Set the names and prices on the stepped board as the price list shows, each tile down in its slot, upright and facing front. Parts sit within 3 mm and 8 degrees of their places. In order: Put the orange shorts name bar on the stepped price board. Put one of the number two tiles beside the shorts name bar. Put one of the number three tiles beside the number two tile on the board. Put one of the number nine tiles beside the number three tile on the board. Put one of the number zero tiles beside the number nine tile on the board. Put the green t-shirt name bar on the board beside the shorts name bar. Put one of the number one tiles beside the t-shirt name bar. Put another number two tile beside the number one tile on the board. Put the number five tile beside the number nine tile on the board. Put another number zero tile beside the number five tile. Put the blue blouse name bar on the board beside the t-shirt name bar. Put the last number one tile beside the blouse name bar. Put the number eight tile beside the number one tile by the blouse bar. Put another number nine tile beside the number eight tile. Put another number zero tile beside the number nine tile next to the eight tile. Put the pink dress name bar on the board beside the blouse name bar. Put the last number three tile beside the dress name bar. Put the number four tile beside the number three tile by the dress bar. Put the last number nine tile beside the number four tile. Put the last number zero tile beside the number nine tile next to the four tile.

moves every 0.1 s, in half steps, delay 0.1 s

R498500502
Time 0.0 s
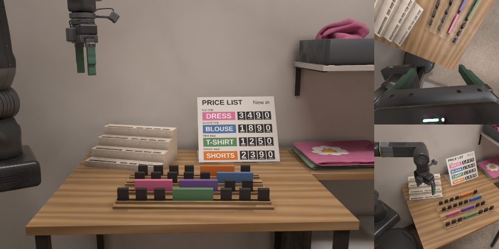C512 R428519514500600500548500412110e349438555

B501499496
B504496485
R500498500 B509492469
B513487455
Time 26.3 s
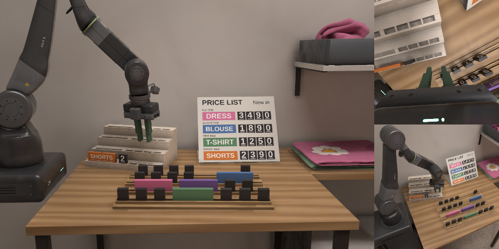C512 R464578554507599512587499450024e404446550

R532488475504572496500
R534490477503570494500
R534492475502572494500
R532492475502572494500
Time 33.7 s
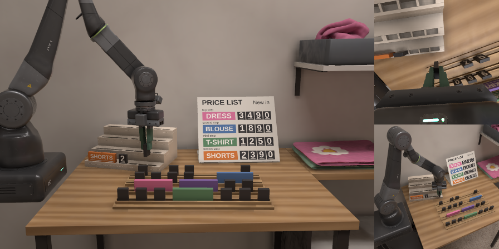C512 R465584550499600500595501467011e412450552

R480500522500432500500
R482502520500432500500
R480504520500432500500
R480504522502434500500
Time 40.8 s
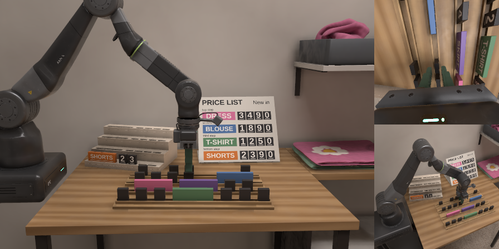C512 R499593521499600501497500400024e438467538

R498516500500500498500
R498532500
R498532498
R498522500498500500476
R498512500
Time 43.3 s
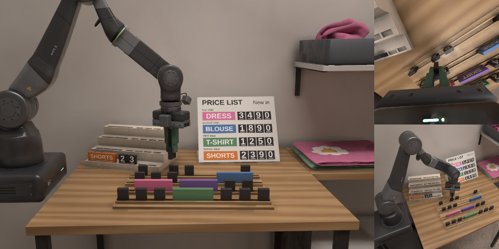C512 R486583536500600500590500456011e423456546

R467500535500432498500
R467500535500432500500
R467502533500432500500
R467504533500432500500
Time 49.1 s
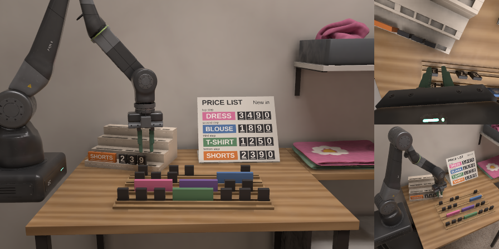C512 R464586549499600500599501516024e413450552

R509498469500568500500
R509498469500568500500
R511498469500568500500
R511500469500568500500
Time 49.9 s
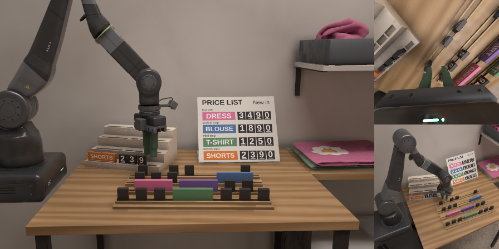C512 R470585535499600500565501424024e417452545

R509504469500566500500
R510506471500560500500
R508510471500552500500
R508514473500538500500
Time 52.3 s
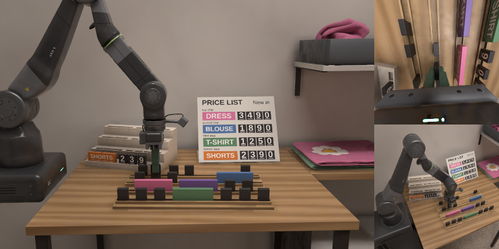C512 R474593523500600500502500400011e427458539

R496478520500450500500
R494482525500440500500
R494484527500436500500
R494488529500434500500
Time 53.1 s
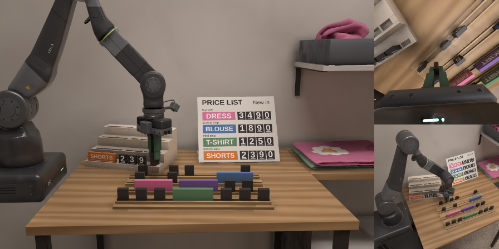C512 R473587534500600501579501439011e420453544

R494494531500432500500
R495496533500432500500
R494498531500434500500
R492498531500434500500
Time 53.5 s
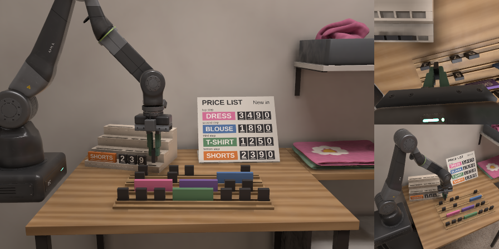C512 R472587539500600500598500480011e418453548

R492498531500432500500
R494500531502432498500
R494502529502432500500
R494502529500432500500
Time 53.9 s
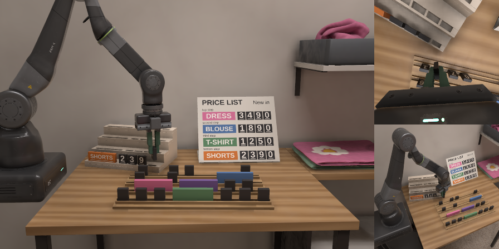C512 R471587547500600501593500536011e417452551

R494504531500432498500
R492506531500432498500
R492506529500434500500
R494508529500440500500
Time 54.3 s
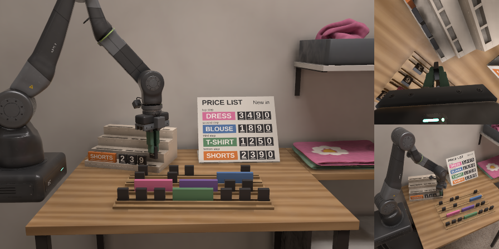C512 R470588553500600500563500577011e417453554

R494512527500448500500
R494516525500460500500
R495518518502474500500
R497522512502488500500
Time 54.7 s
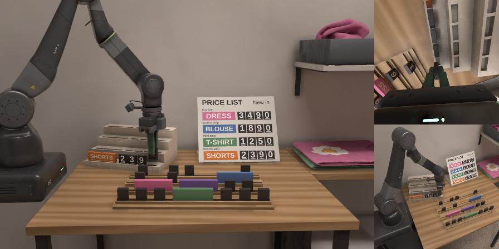C512 R469591559500600500533500594011e418454558

R498522504500496500500
R498512500
hold
R498498500
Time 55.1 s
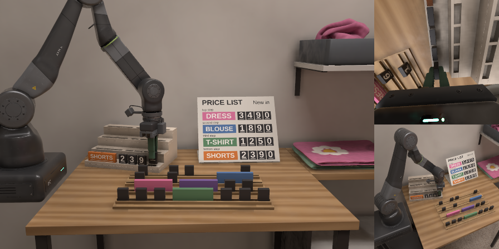C512 R469595560500600500529500596011e421456560

hold
hold
R494500500
R490502501
R492504501
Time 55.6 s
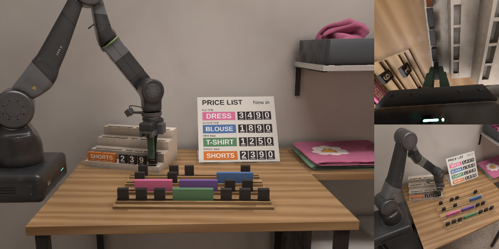C512 R468595561500600500529500596011e421456560

R496508500
R498510500
R498510500
R498510500
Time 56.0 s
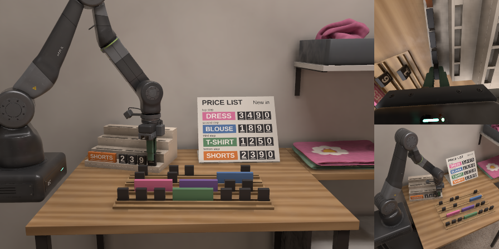C512 R468597561500600500530500596011e422457561

R498512500
R498510500
hold
hold
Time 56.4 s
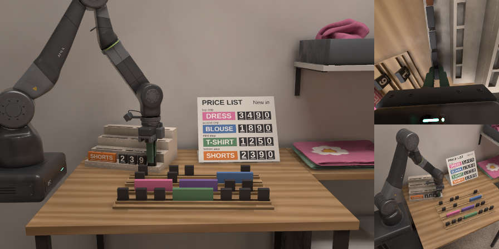C512 R468599561500600500529500596011e424459562

R500500500500500500513
hold
hold
R498498500
R498494500
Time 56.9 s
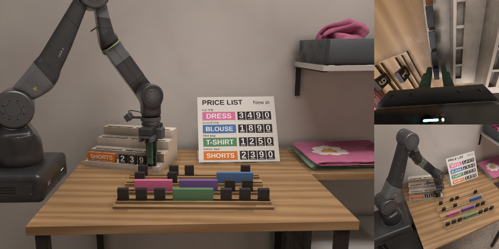C512 R468599561500600500529500596024e424459562

R498478500
R500458496
R503450486500510500500
R510454473500522500500
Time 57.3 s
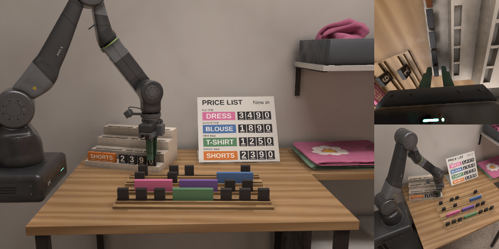C512 R468595561500600500529500596024e421456560

R517466460500538500500
R520474452500550500500
R522482448500560500500
R524486448500566500500
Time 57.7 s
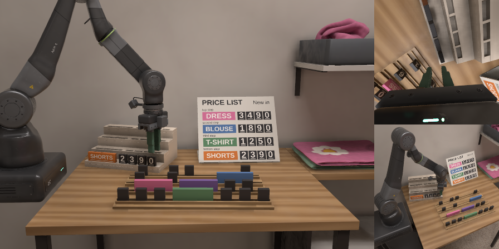C512 R471587553500600500553500585024e417453554

R524488446500568500500
R524490446500566498500
R522492446498566500500
R522494448498568500500
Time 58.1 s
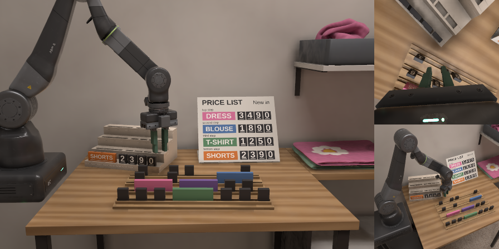C512 R477584541500600501587500549024e419453548

R524494448500568500500
R524496446500568500500
R524498446500568500500
R524498448500566500500
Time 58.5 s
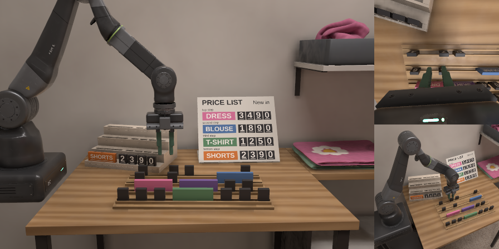C512 R482583531500600501600500506024e423455543

R522498448500566500500
R522500446498568500500
R524502446498568500500
R524502448500568500500
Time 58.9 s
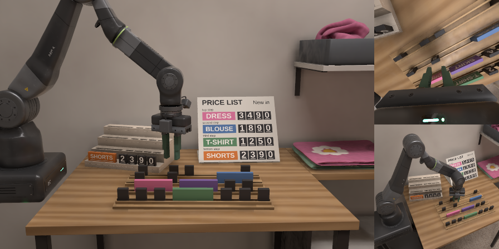C512 R487583520500600501590501456024e426457537

R522504448500568500500
R522504448500566500500
R524506448500566498500
R524506448498566498500
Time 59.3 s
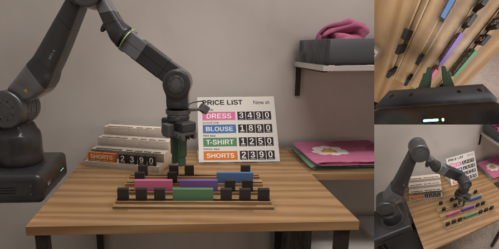C512 R492584508499600501557501418024e431461531

R522508448498562500500
R522512450500554500500
R522516450500540500500
R520520454500526500500
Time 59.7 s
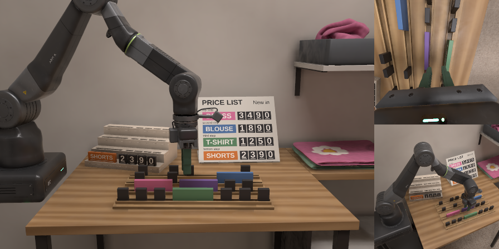C512 R498586497500600500513500401024e436466525

R513526469500512500500
R507526483
R502516494
hold
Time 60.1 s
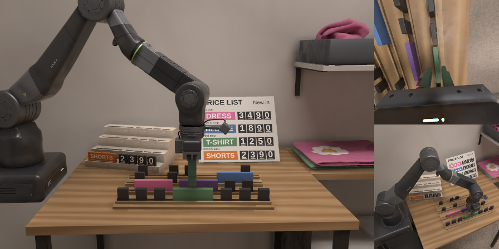C512 R502592488499600501496501400024e440472520

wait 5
R498498502
hold
hold
hold
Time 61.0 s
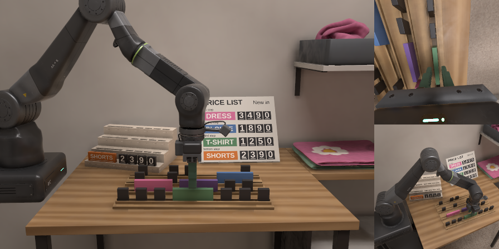C512 R502593488500600500497500400024e441472520

R500516502
R500532502
R500532502
R498522500500502498476
R496510500
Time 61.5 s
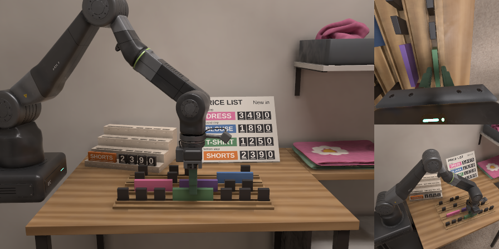C512 R502598488499600500497500400024e443475520

hold
R498498502
hold
hold
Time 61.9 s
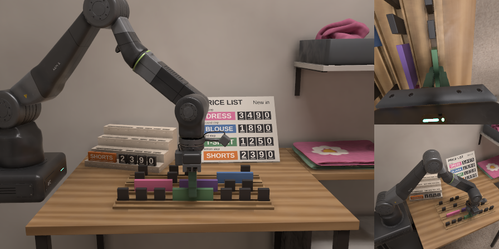C512 R502600488500600500496500400011e444475519

R498496500
R498480500
R496460502
R489440515
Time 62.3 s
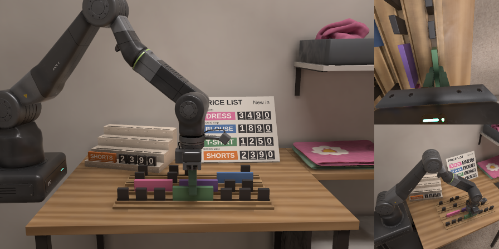C512 R502597488500600500496500400011e443475519

R478430530500498500500
R464434545500488500500
R455448558500478502500
R449460566500464502500
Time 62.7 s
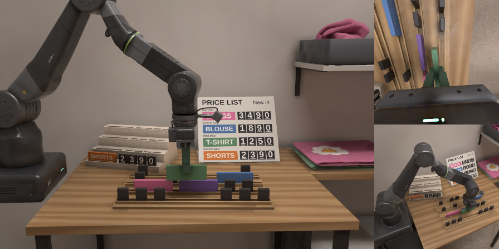C512 R496584495501600500502500400011e434465524

R447468569500450500500
R445474569500440500500
R445478569500434500500
R446480571500432500500
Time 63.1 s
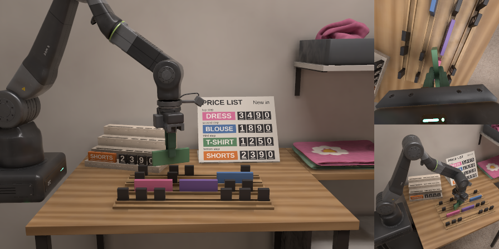C512 R485578510500600500540500408011e423456532

R446482571500432500500
R444486573500434502500
R444488573500434500500
R444490571500432500500
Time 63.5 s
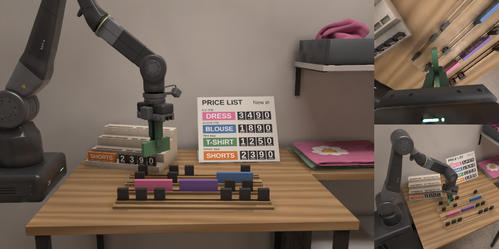C512 R474574525500600500579500439011e413449540

R444490571500432500500
R446492571500432500500
R444496571502434502500
R444498571502434502500
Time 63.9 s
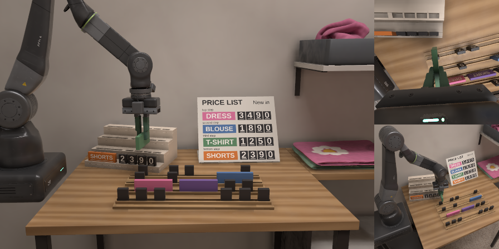C512 R462573541501600499599499486011e402445546

R444498571500432500500
R444500571500432500500
R444502571502434500500
R446506571502434500500
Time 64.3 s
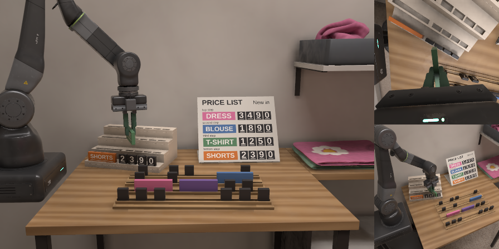C512 R450573556500600499593500536011e393442550

R446508571500432502500
R446510571500432502500
R446514571502434500500
R447522569502440500500
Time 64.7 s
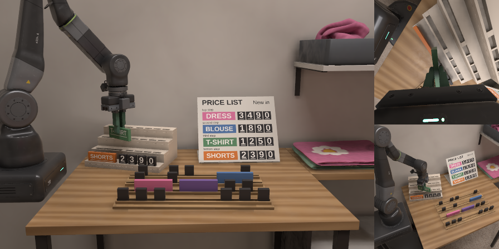C512 R438575572500600499563501577011e387441555

R451528566502448500500
R458534556502460502500
R469540541502474502500
R482536522500488500500
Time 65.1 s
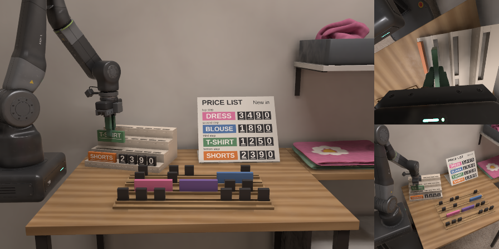C512 R428582585500600500532500595011e386442562

R493528507
R498514500
hold
hold
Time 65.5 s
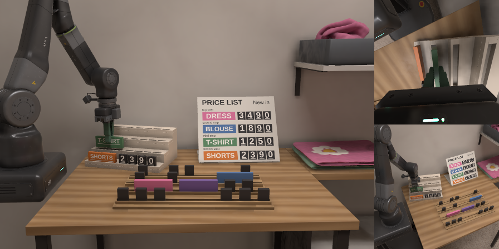C512 R427587587500600500529500596011e389445569

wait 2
R502500498
hold
R502500498
hold
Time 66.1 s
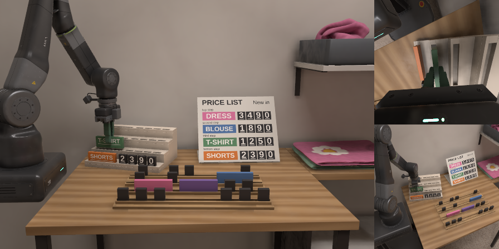C512 R427587586500600500530500596011e390445569

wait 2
R496500498
R492500499
R492502499
R494506498
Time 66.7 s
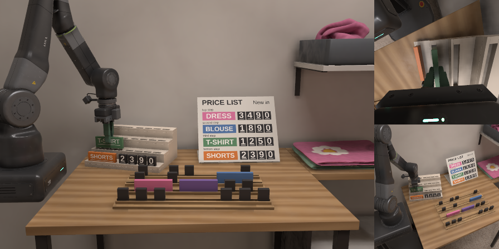C512 R426587586500600500530500595011e389445569

R498510498
R500510500
R500510498
R500510500502500500500
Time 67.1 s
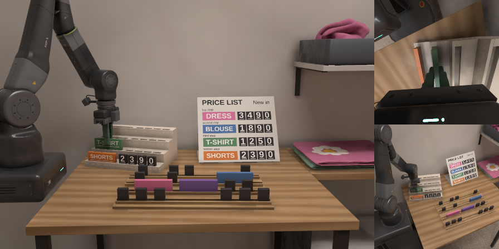C512 R426589586500600500530500596011e391446571

R500510500
R500506500
R500500498
R500498500
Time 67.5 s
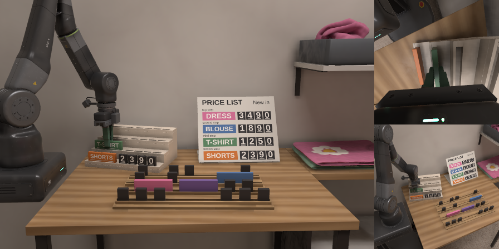C512 R426591586500600500529500596011e392447572

hold
hold
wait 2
R500500500500500500513
hold
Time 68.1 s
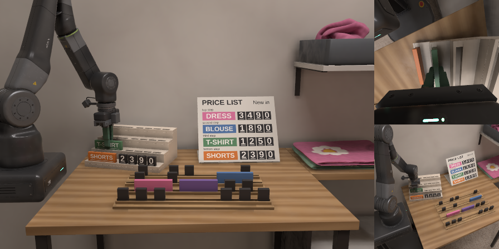C512 R426591586500600500529500596011e392447572

hold
hold
hold
hold
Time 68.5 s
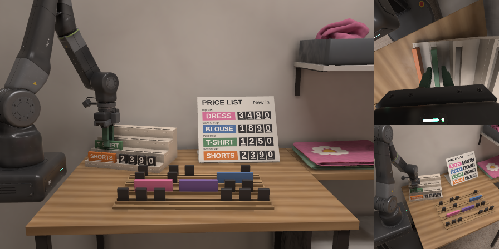C512 R426591587500600500529500596024e392447573

R498498498
R498484498
R500464496
R505458490500508500500
R512464481500518500500
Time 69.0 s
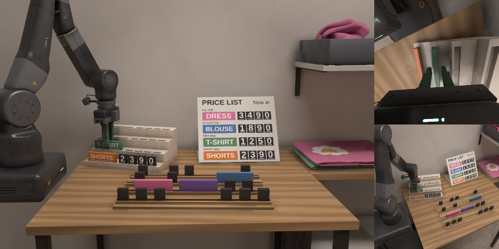C512 R426588587500600500529500596024e389445569

R520476474500532500500
R525484468500546500500
R527490466500558500500
R527494466500564500500
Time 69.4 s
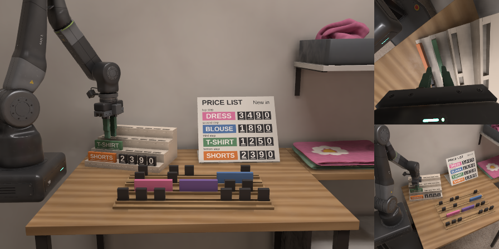C512 R429582582500600500546500589024e387443562

R525496464500566500500
R525498464500568500500
R527500464500568500500
R527500464500568500500
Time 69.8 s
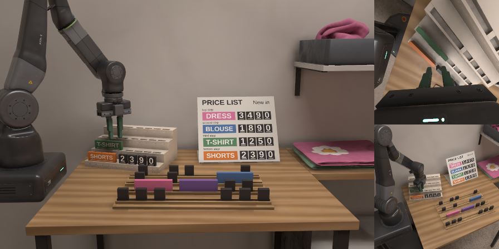C512 R435580574500600501586500552024e389442559

R527500464498568500500
R525502466498566500500
R525504466500566500500
R527502466500568500500
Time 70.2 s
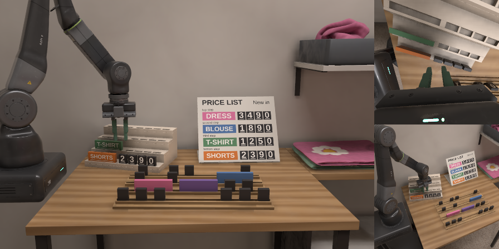C512 R441581566500600500600500503024e394443557

R527504464500568500500
R525506464500566500500
R525506466498566500500
R527506466498568500500
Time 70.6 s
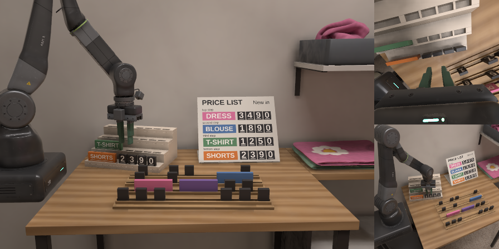C512 R446582560499600501592501460024e399444555

R525506466500568500500
R525508466500568498500
R525508466500568498500
R525510466500566500500
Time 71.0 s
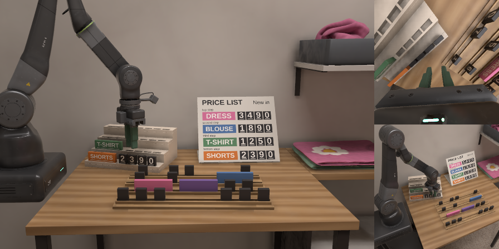C512 R453583552500600501555501416024e404446552

R525512466500562500500
R523514468498556500500
R521518468498544500500
R522520470500530500500
